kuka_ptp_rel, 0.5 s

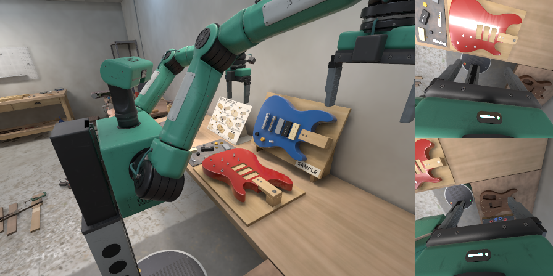R joints 146 -7 93 78 -145 -104 -77, 385 -570 543, 0 0 -100, 0 -100 0, 110. L joints 135 8 -99 78 -46 97 -110, 499 -54 450, 0 0 -100, 2 -100 0, 102. Torso joints 626. Base. Camera -19 -737 655, 42 81 -41, 87 -49 -6

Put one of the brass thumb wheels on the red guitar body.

R: PTP_REL {A1 -0.01, A2 0.06, A3 0.00, A4 0.00, A5 0.03, A6 0.04, A7 -0.03}
L: PTP_REL {A1 0.81, A2 9.16, A3 -9.28, A4 10.59, A5 -0.74, A6 -7.54, A7 21.67}
L: GRIP(32.9)
